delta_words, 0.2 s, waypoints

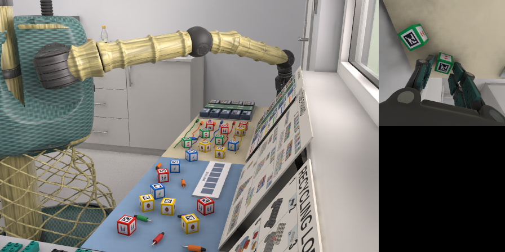R 465 436 1767, 15 96 22, -83 0 56, 44. Base. Camera 1168, 0 29 96, 100 0 0

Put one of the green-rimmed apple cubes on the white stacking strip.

R left 1 close 23
